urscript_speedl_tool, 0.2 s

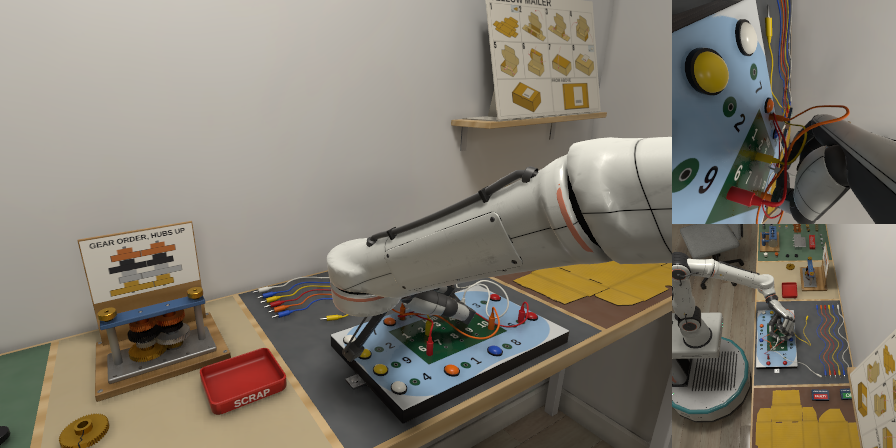R 213 363 626, 84 52 16, -15 -5 99, 0, tips 25 53 155, 27 77 157, 9 63 94, -14 59 84, -30 58 76. Base. Camera 419, -1 31 95, 100 3 0

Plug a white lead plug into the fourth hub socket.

speedl(in_tool([0.017, -0.003, 0.006, 0.00, 0.00, 0.00]), a=5)
rq_move(255)
set_thumb([0.000, 0.000, 0.000])
set_index([0.000, 0.000, 0.000])
set_middle([0.000, 0.000, 0.000])
set_ring([0.000, 0.000, 0.000])
set_little([0.000, 0.000, 0.000])
set_base([0.000, 0.000, 0.00])
